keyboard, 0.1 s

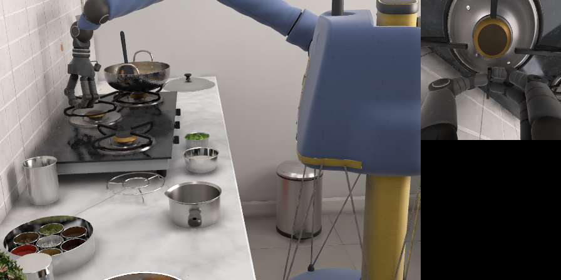R -472 518 1915, -10 99 -13, 75 -1 -66, 0, tips 0 -15 158, 15 7 159, -15 7 159. Base. Camera 658, -1 32 95, 100 4 0

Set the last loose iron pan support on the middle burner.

> f7 w1 e1 j1
